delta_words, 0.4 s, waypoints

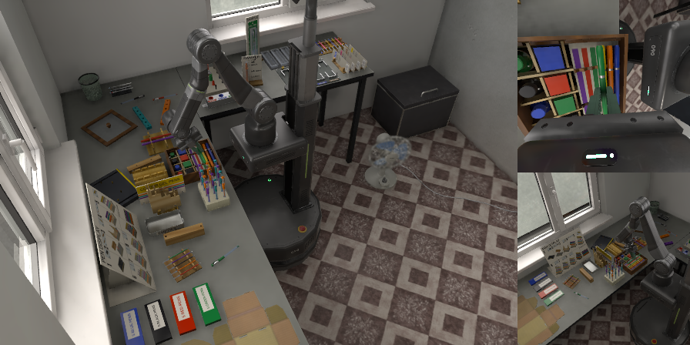R -295 1427 1508, 38 91 15, 84 -41 35, 10. Base. Camera 1514, -1 72 69, 100 2 0

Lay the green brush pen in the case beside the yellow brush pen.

R right 2 down 8 near 1 cw 1 close 2 B500500500
